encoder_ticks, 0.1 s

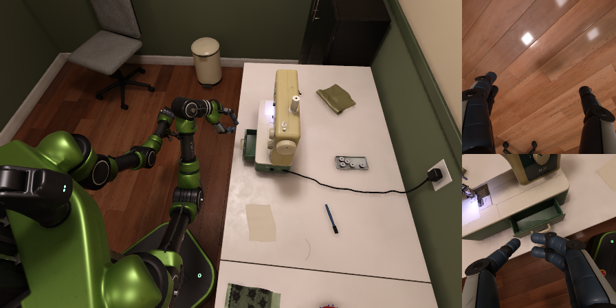R joints -47 52 92 -40 -97 164, 603 112 884, 36 -46 -81, -87 -47 -12, 17, tips 0 -39 146, 12 -3 138, -12 -6 136. L joints 41 32 51 -27 -113 -45, 442 593 405, 0 0 -100, -100 0 0, 126, tips 0 75 145, 12 -74 147, -12 -74 147. Torso joints 260. Camera 239 -391 1690, 30 44 -85, 78 -63 -4
1517,2642,3095,1589,942,3914,17,0,-39,146,12,-3,138,-12,-6,136,2511,2418,2630,1739,757,1537,126,0,75,145,12,-74,147,-12,-74,147,260

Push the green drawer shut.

1482,2561,3105,1513,942,3917,17,0,-39,146,12,-4,138,-12,-6,136,2511,2418,2629,1739,757,1537,126,0,75,145,12,-74,147,-12,-74,147,260
